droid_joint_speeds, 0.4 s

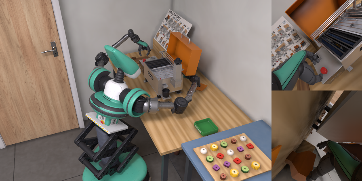R joints 94 38 -67 61 -27 46 12, 792 -112 96, 88 47 -10, -47 88 0, 96, tips 15 -12 123, 23 106 124, 6 106 126, -9 40 66, -21 39 60. L joints 112 52 -52 91 89 -91 4, 608 219 210, -2 -2 -100, -82 58 1, 41, tips 15 -19 124, 24 -74 126, 7 -75 125, -10 -40 66, -22 -39 60. Torso joints 78. Base. Camera -807 -1211 1265, 55 60 -58, 72 -69 -4

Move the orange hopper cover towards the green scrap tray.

[-0.08, 0.27, 0.03, 0.38, 0.02, -0.10, 0.06, 0.00, 0.000, 0.000, 0.000, 0.000, 0.000, 0.000, 0.000, 0.000, 0.000, 0.000, 0.000, 0.000, 0.000, 0.000, 0.000, 0.00, 0.00, 0.00, 0.00, 0.00, 0.00, 0.00, 0.58, 0.000, 0.000, 0.000, 0.000, 0.000, 0.000, 0.000, 0.000, 0.000, 0.000, 0.000, 0.000, 0.000, 0.000, 0.000, 0.000, 0.000, 0.000, 0.000]
